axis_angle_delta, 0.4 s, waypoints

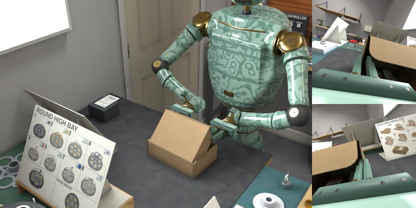R 503 -75 122, 100 4 6, 4 -100 -2, 2. L 478 149 121, 99 9 6, 9 -100 3, 14. Base. Camera 1475 885 1000, -59 -63 -50, -71 70 -4

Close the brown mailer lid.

right position: 0.0 0.0 -0.1; rotation: -0.31 0.73 -0.61 0.6; gripper: 0.0
left position: -1.9 4.0 1.3; rotation: 0.03 1.00 -0.06 14.3
base: 0.0 0.0 0.0
